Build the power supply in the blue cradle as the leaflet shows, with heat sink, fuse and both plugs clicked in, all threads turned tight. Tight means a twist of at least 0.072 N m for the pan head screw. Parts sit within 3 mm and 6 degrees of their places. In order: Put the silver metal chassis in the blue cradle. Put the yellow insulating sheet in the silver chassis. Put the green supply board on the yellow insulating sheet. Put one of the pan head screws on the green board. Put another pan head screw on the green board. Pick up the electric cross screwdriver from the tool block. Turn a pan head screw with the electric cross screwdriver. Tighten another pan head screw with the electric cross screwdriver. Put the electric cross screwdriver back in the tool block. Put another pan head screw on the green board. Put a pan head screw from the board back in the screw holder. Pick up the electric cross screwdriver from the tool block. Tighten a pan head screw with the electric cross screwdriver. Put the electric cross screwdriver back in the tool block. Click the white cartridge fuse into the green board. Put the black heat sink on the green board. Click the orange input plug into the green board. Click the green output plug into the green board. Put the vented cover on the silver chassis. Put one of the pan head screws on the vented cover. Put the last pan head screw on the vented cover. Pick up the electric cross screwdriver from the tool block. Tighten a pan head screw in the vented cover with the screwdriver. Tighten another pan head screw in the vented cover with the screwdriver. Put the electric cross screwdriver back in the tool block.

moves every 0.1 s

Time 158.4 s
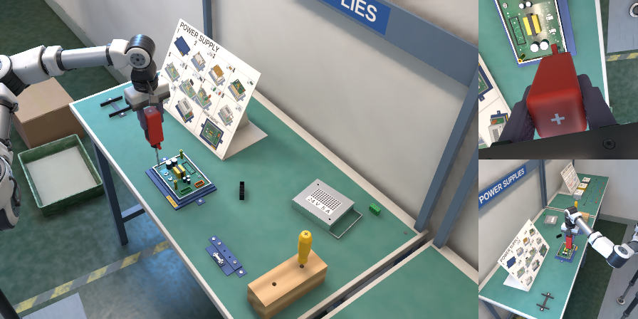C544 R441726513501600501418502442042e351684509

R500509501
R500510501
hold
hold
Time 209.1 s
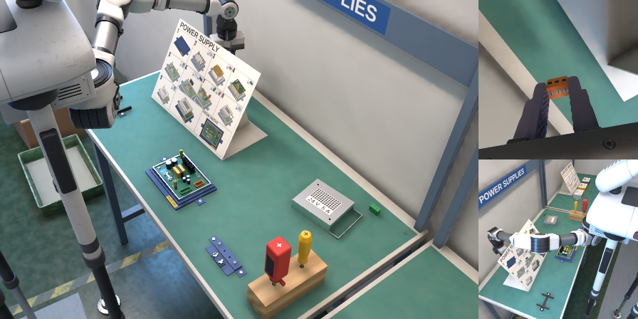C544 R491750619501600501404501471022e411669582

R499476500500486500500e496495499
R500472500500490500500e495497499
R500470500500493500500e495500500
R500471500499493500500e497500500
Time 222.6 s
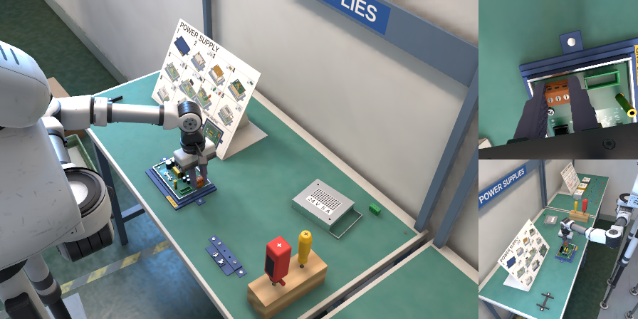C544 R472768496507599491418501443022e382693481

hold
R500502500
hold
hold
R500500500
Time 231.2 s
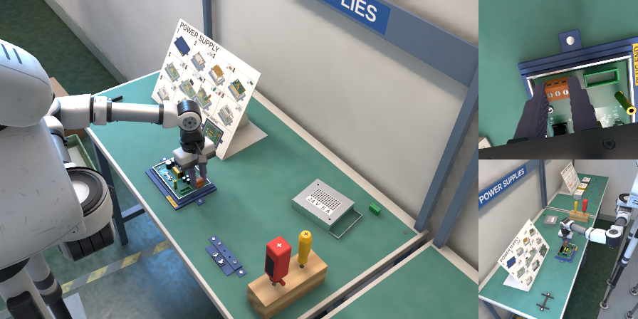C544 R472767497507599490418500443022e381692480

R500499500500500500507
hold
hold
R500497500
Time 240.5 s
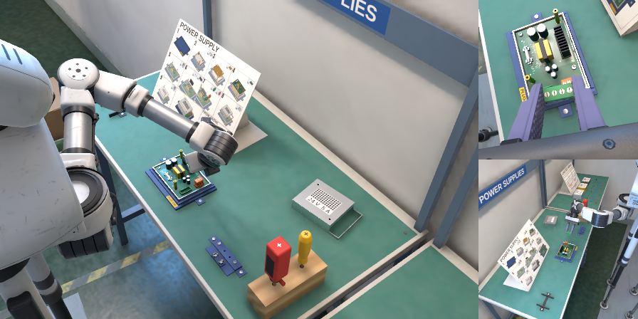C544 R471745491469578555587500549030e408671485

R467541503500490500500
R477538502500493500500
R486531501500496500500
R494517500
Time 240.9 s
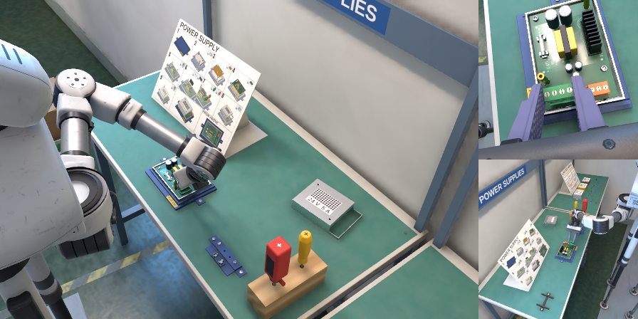C544 R462759492464578552582500557030e403679487

R498506500
hold
hold
R500501500
R500503499
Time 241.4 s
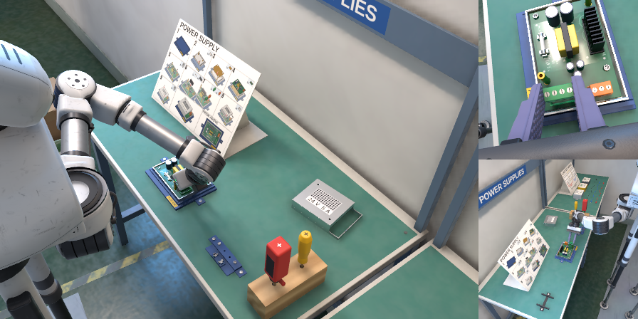C544 R462760492464578552583500556030e403680487

R500505499
R500506499
R500506500
R501505500
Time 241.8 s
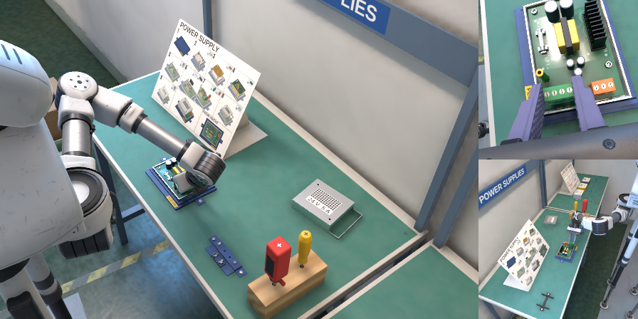C544 R462762491464578552583500556030e403681487

R501505500
R500506500
R500506500
R500506500
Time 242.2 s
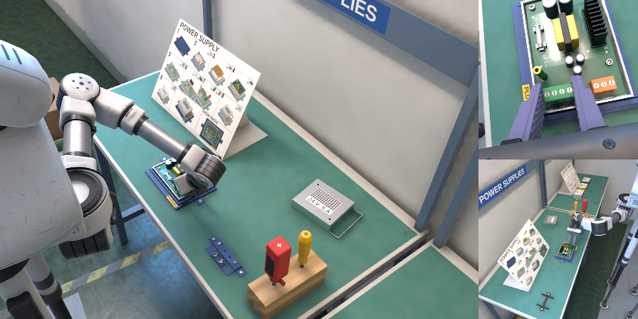C544 R462764491464578552582500557030e404683488

R500506500
R500508500
R500509500
R500511500
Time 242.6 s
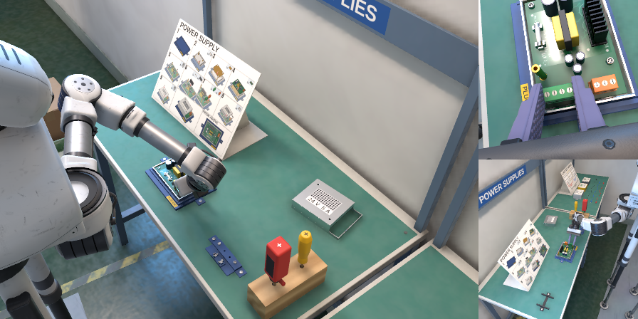C544 R462766491464577553583500557030e405684488

R500510500
R500510500
hold
R500509500
R500507500
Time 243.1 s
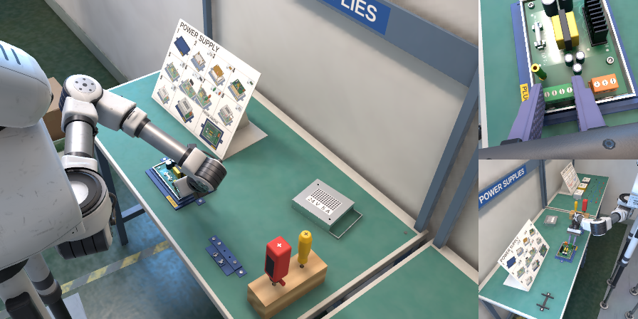C544 R462766491464576553582500557030e406684488

R500505500
R500503500
R500500500
R500499500
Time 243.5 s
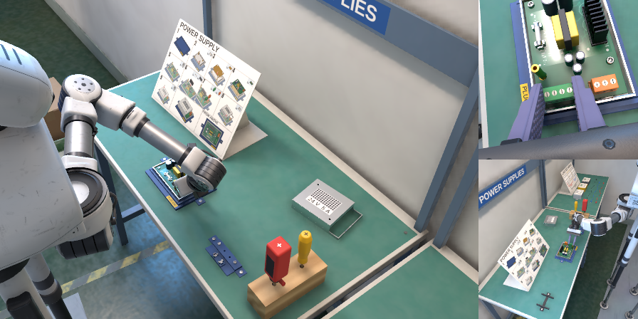C544 R462766491464577552582500557030e405684488

hold
hold
R500499500500500500510
R500499500500500500507
hold
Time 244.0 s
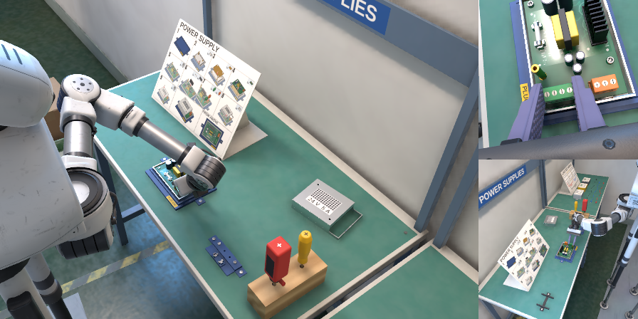C544 R462766491465578552583500557031e404683488

hold
hold
hold
R500494499
R500482499
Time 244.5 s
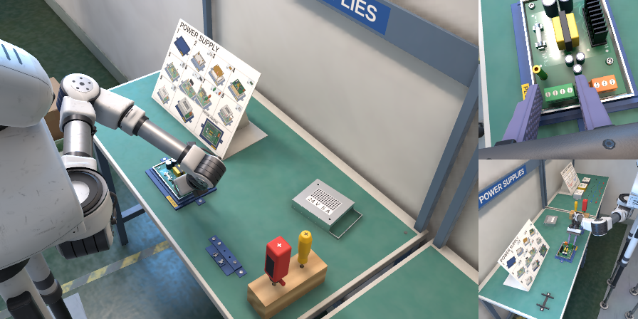C544 R462764491465578552583500556037e404683488

R504472499500503500500
R512470497498508499500
R520475495497513498500
R525483493496517498500
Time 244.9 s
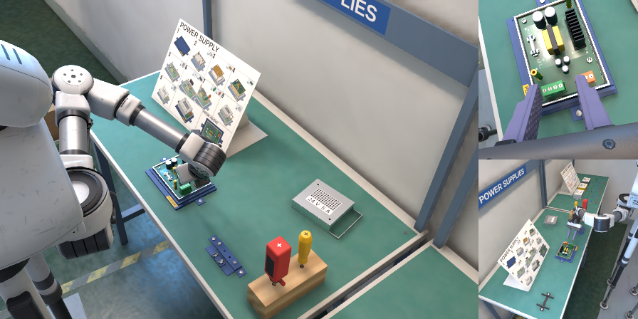C544 R468752490473580554589500545037e403676486

R528490492496519498500
R529495492496519498500
R529497492496519499500
R528498491495520499500
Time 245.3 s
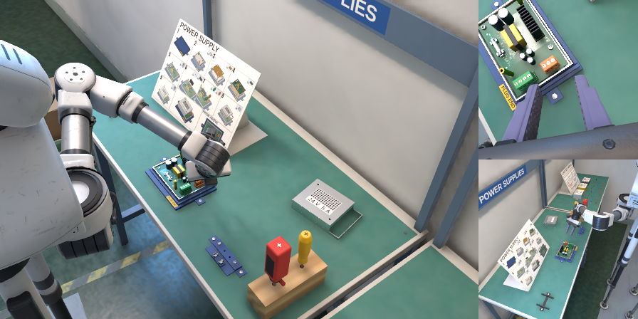C544 R479750486489583554598500519037e405674486

R527499491495520499479
R527500491495519499500
R527500491496519500500
R526500491496519500500
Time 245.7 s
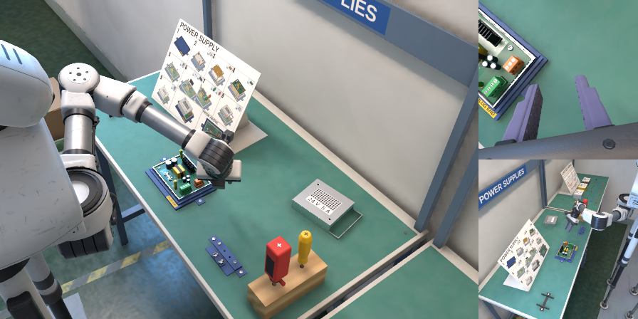C544 R491750482504587550600500491033e407675486

R525500491495519500500
R525500491495520500500
R524500491495520501500
R524500491496519501500
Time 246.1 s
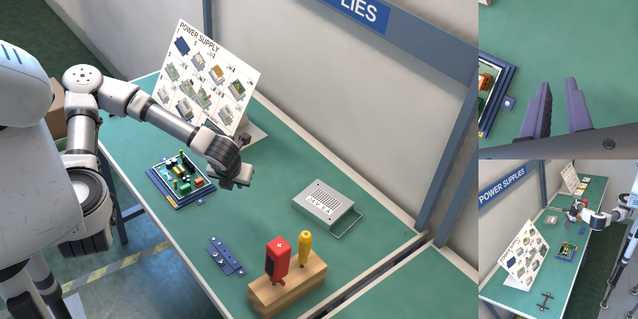C544 R501750479516590541593500464016e409676487

R523499491496519501500
R522499491496520502500
R522499491496520502500
R522500491496519502500
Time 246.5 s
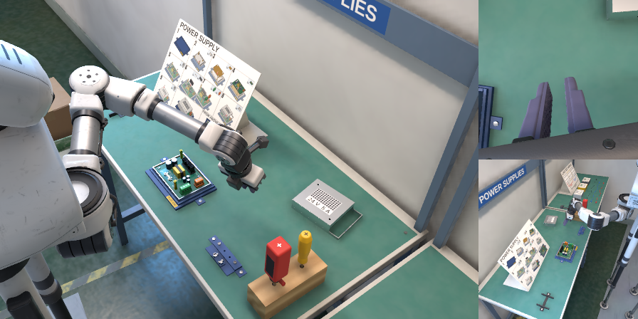C544 R510750475523592531580500439016e413678488

R521500492496519502500
R520500491496519503500
R520499491497519503500
R520499491497519503500
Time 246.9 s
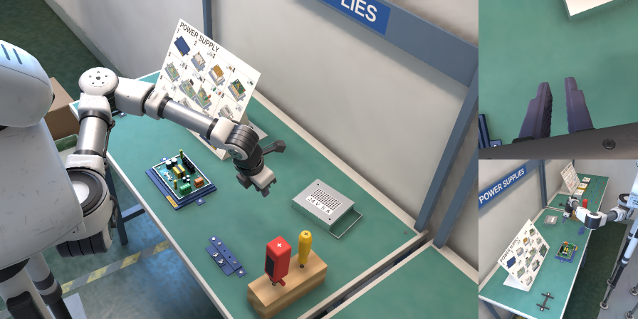C544 R519749471526595519560500420016e418679489

R520499492497520504500
R520500492498520504500
R520500491498519504500
R520499491498519504500
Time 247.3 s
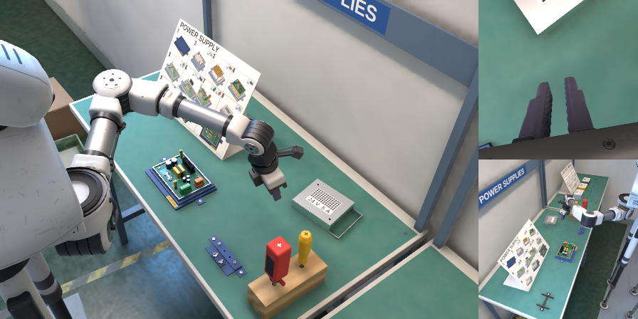C544 R527749468524597509536500407016e426681489

R521499491499519504500
R521499492499519504500
R521499491499520504500
R521499492499520504500
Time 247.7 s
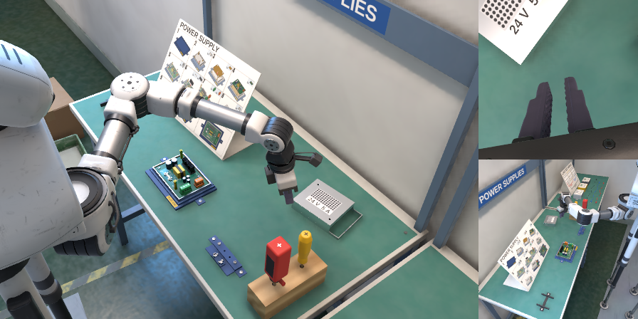C544 R535749464519598502508500400016e436683489

R522499492500519504500
R523499492500519504500
R522499491501519504500
R523499491501519504500
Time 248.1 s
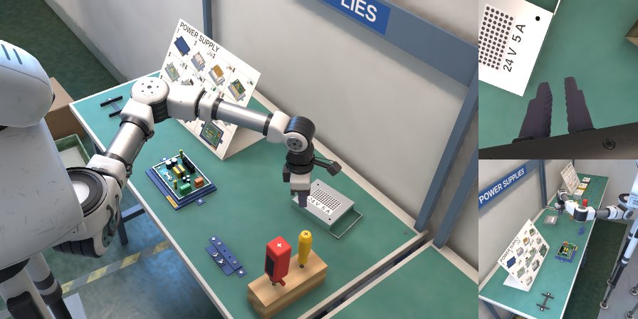C544 R544748461513599498481500402016e448684486

R523499491501519504500
R524499492501519504500
R524500492502520503500
R524501492502520503500
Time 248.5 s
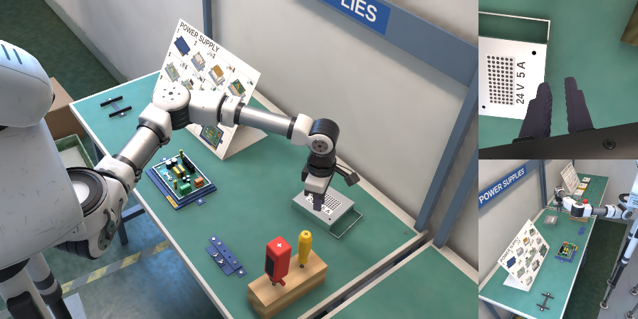C544 R554748457507600497454500411016e461685482

R524504492503519503500
R525507492503519504500
R522513493503517503500
R517520495502513502500
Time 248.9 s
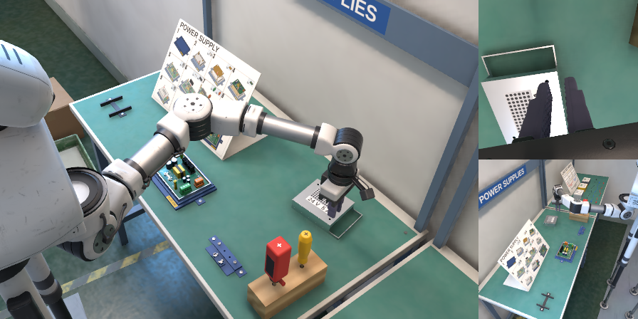C544 R564752454501600499433500425016e474688475

R510519497501508501500
hold
R501502500
hold
hold
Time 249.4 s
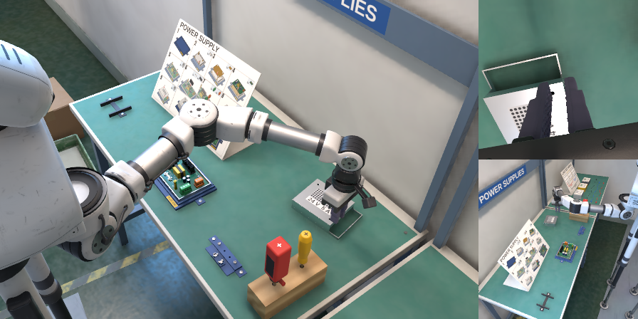C544 R566756454500600500430500429016e477690473

R500510499
R499521499
R499528499
R500528499
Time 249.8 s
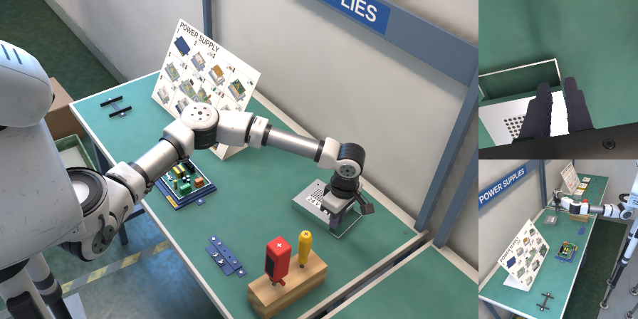C544 R565763454500600500430500429016e477694473

R500525499501501499500
R500520500
R500516500500500500500
R500512500
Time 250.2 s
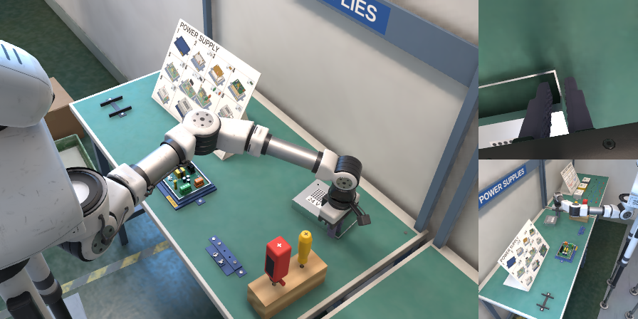C544 R565772453501600500429501429016e478698473

R500507500
hold
hold
R500500500500500500484
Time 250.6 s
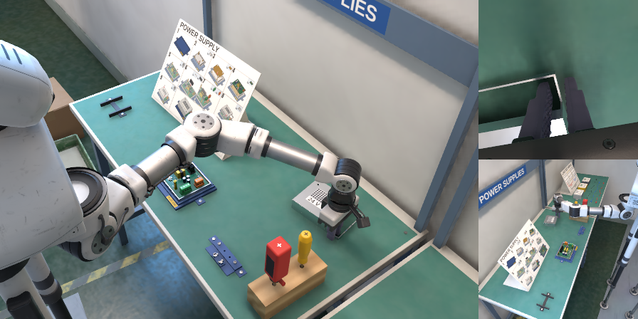C544 R565774453501600500430501429016e478699473

hold
hold
hold
R500498500
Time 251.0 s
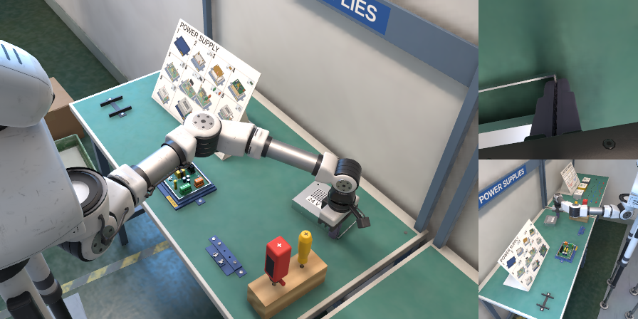C544 R565774453501600500430501429001e478699473

R500492500
R500486500
R500482500
R500482500
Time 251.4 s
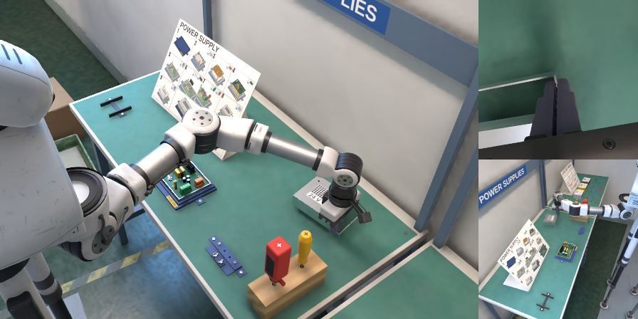C544 R565768453501600500430501429001e477697473

R500488500
hold
hold
hold
R493487502
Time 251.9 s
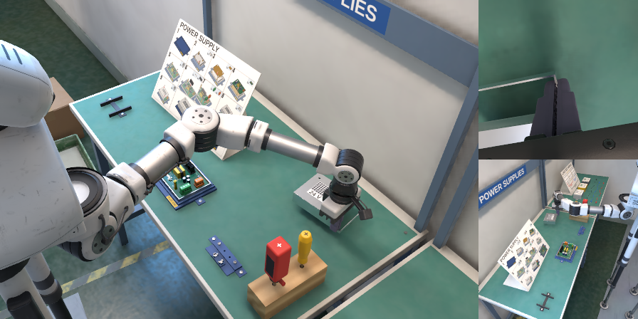C544 R565766453501600500430500429001e477695473

R483476505501501500500
R468473510
R454481513500502500500
R446488516500502500500
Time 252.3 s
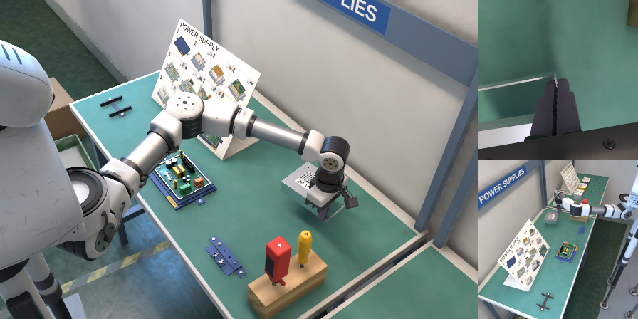C544 R554757457501600501428501430001e466689480

R444493516500503500500
R444495515
R444496516500502501500
R444496516500503501500
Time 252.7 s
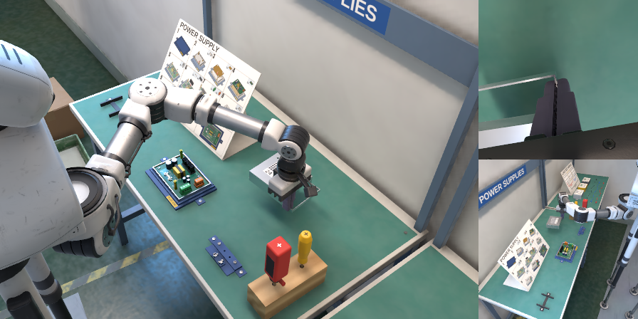C544 R531755463502600501426502433001e443685488

R443496516500503500500
R443496515500503500500e442498504
R444496516501503500500
R444496516501503501500
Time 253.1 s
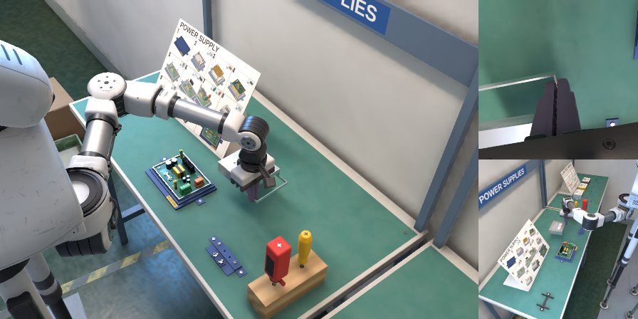C544 R508753470503600502423503436001e419683490

R444496516500503501500
R444495516500503500500
R445496517
R445496517501502500500
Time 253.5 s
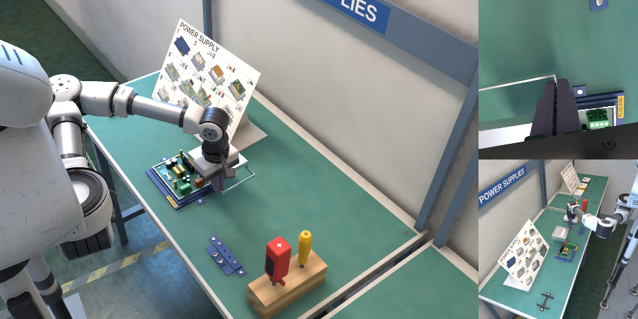C544 R485751476503600502421504439001e393682484

R445497516501503500500
R445501516501503500500
R448507515500503500500
R461516512
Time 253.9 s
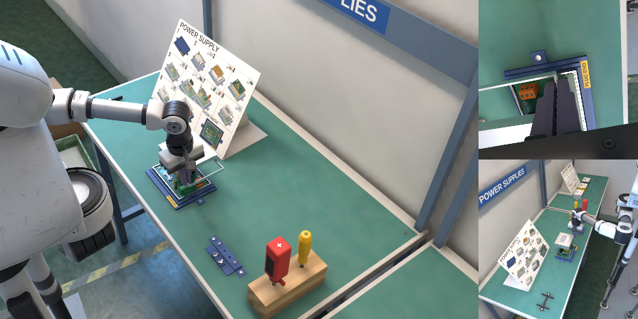C544 R462752483504600503418505442001e370683472

R476521508
R490516503
R497506501
hold
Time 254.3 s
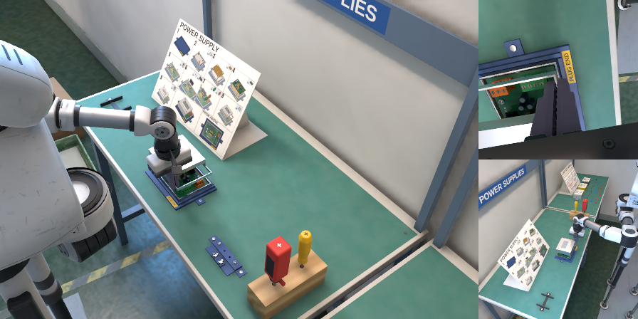C544 R456758485504600502418504443001e365686469

hold
R500506501501500500500
R500513501502500500500
R500517500503500499500
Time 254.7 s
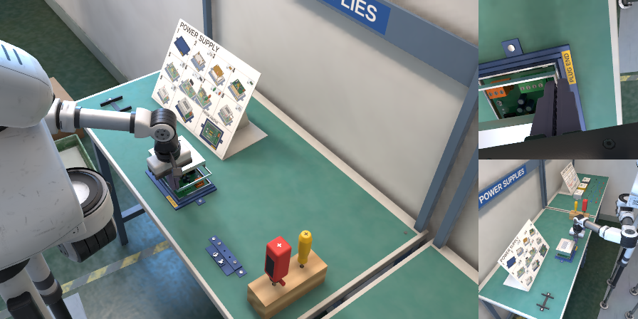C544 R456760485503600504418505443001e365687469

R500516499503500499500
R500514499
R500513499502501500500
R500510500
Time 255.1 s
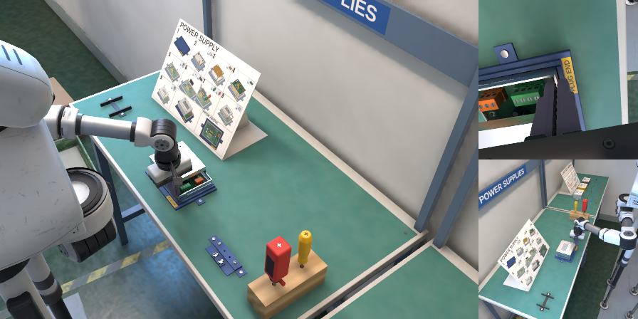C544 R456767485504600506418507443001e365690469

R500507500501500500500
R500504501
R500502502
R500501502e499505500
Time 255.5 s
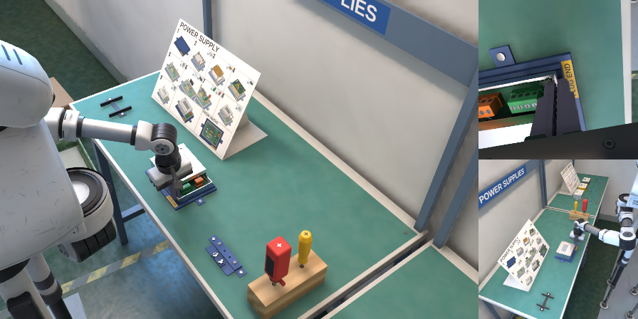C544 R456769485504600507418508443001e365691470

hold
R501500501
R501500502
R500500502499500500500
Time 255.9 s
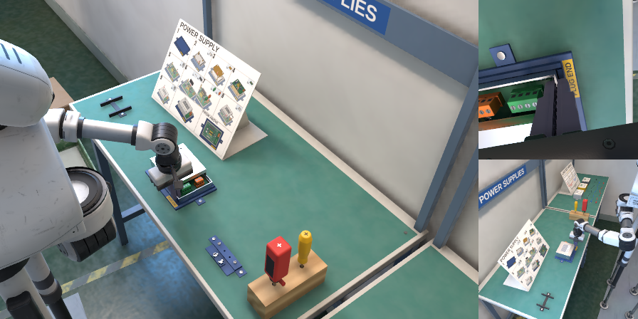C544 R456769485504600507418507443001e366692470

R500500501498500500500
R500500501497500500500
hold
R500500500499500500500
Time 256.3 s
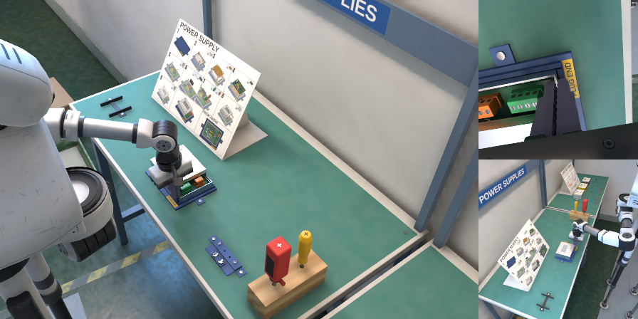C544 R456769485504600503418505443001e366692470

hold
hold
R500500499500500500511
hold
hold
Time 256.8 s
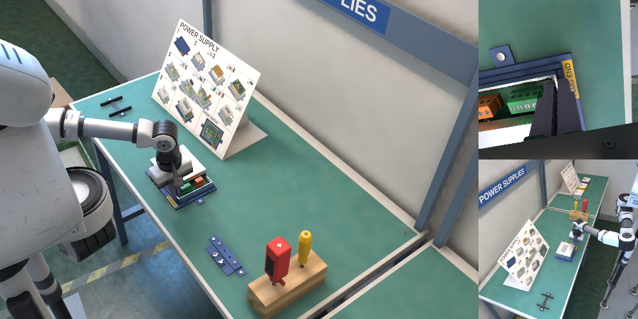C544 R456769485504600503418505443009e366692470

R500500500
R500498500
R500489500
R500478500
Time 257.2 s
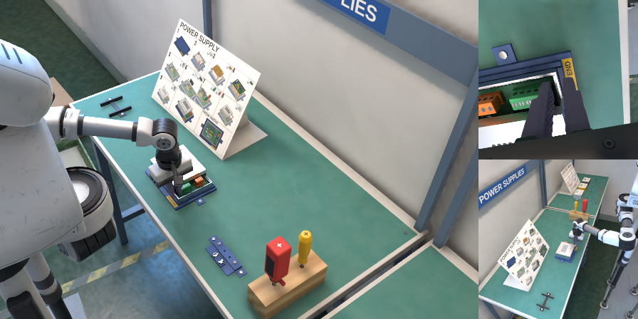C544 R456766485504600503418505443012e366691470

R500469500
R502467498
R509470489499496501500
R518476478499492501500
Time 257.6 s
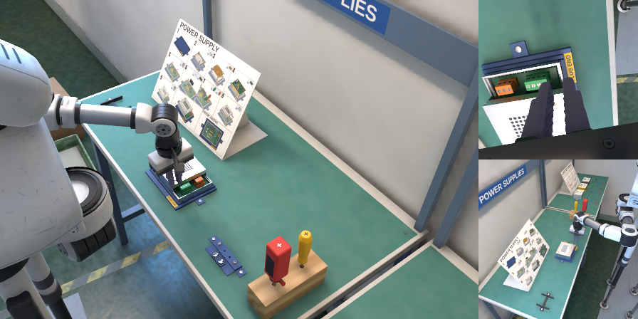C544 R458753482503600502420504440012e366684469

R526488467499488501500
R530500461499486501500
R532506459499484501500
R532506459499483501505
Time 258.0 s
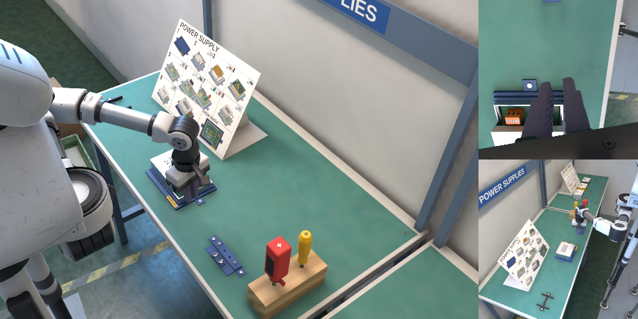C544 R471753467501600502434502425012e379680477

R533506459499483501500
R533507459499484500500
R532511461499485500500e553506518
R529516465499488500500e551511515
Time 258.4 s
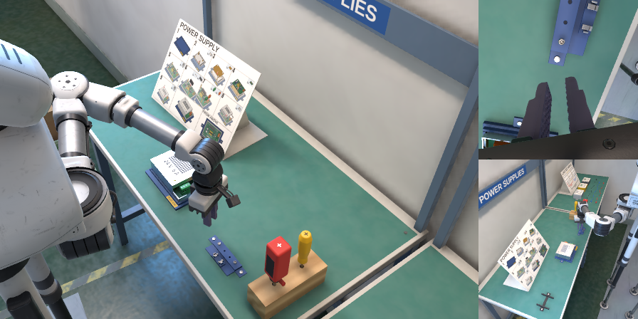C544 R484757450500600501452501412017e400680486

R519522476500492500500
R510524488500496499500
R503517496
hold
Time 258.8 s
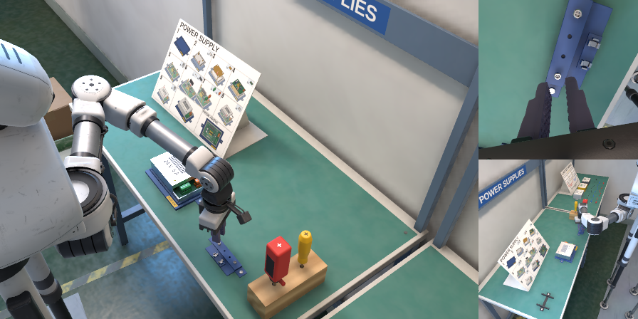C544 R488765445501600501457501410017e411685489

R500501500500500500500
hold
R500501500
R500509500
R501517500
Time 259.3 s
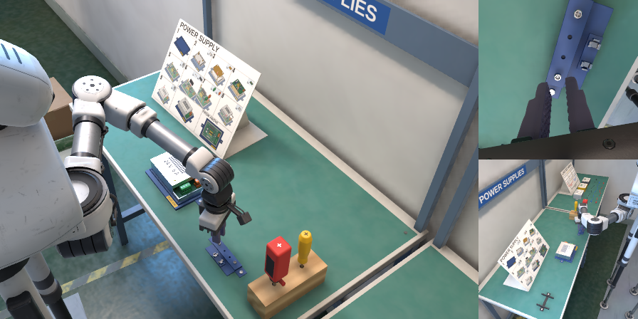C544 R488766445501600501457501410017e412686489

R501518500
R501514500
R500508500
hold
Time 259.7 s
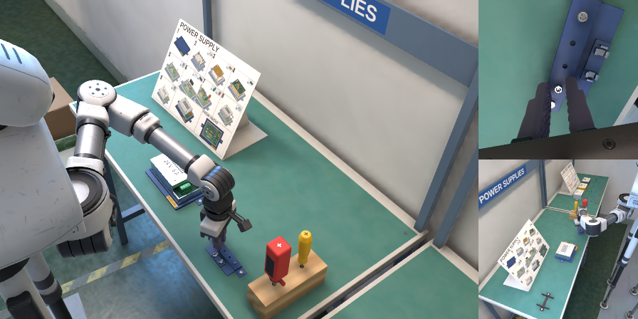C544 R488772445501600500457501410017e413689490

hold
R500500500500500500483
hold
hold
hold
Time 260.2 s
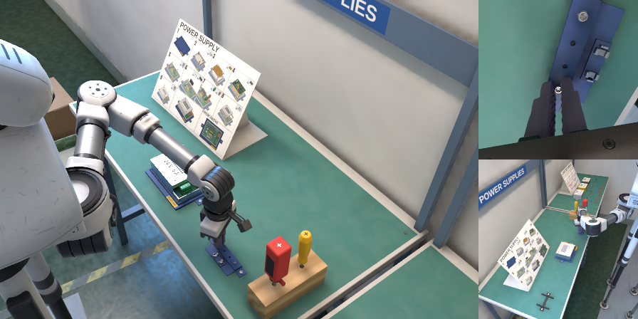C544 R488772445501600500457501410008e413689490

hold
hold
R500499500
R500495500
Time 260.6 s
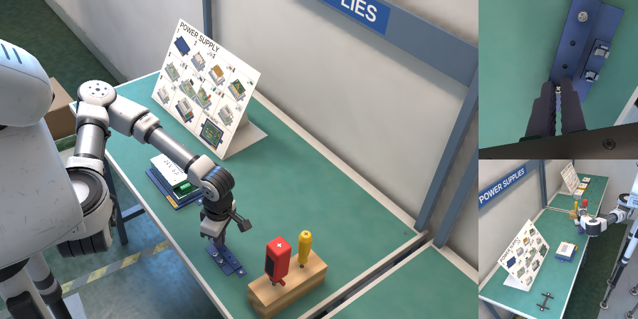C544 R488772445501600500457501410007e413689490

R500490500
R500487500
R500487500
R500492500
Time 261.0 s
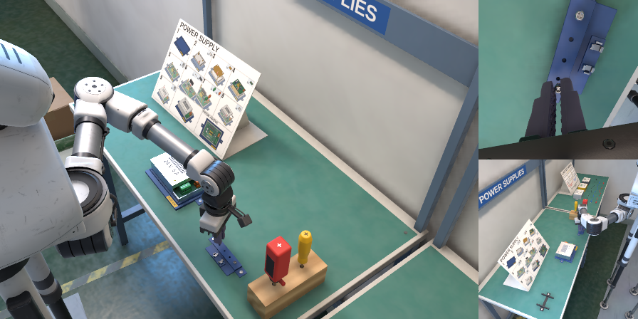C544 R488767445501600500457501410007e412687490

hold
hold
R498488505500498500500
R496477511500496500500
